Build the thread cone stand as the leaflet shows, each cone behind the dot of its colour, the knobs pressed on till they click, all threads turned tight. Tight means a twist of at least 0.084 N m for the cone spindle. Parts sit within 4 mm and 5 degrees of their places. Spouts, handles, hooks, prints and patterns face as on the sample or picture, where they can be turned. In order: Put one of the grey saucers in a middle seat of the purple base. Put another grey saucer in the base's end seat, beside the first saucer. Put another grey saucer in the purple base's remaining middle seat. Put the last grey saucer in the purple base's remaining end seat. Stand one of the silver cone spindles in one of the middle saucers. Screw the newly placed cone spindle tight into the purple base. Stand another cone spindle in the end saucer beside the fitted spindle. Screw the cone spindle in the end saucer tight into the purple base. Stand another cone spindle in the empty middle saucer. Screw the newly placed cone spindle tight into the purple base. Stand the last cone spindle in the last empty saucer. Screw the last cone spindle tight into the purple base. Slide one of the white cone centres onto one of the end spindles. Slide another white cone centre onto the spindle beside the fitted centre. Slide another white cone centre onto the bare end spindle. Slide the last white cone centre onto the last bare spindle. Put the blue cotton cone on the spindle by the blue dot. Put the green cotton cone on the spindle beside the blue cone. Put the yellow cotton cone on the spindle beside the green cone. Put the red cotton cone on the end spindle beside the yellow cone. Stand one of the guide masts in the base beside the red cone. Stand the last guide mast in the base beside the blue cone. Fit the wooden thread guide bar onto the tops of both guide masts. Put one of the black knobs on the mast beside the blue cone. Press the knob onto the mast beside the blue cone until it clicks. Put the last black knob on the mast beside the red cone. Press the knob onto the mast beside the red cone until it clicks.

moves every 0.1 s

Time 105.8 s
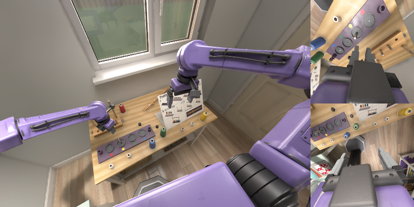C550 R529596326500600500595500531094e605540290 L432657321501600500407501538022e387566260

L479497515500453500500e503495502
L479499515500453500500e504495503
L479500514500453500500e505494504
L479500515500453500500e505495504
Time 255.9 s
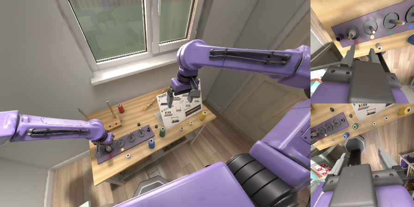C550 R529596326500600500595500531094e605540290 L432667302500600500600500502044e401545263

L522498493500497500500e515494507
L518502493500497500500e514497508
L521506493500497500500
L529518491500496500500
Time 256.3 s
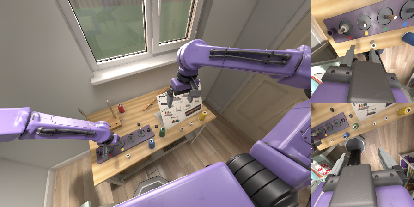C550 R529596326500600500595500531094e605540290 L441667298499600500600501507046e407543266

L534531490500496500500
L534540489500496500500e543521531
L530542490500496499500e541525528
L522535492e532522521
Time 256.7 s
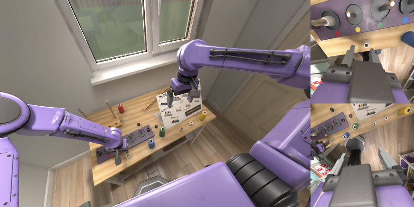C550 R529596326500600500595500531094e605540290 L452679295499600500599501512046e420548275

L514525494e524516514
L507514497501499500500e513509507
Le506504503
L501501500
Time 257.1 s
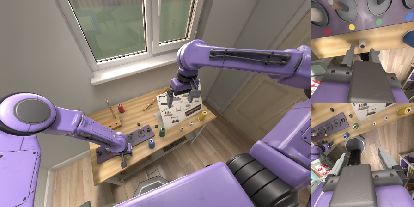C550 R529596326500600500595500531094e605540290 L456685294500600500599500513046e426553279

hold
hold
hold
hold
L500505501
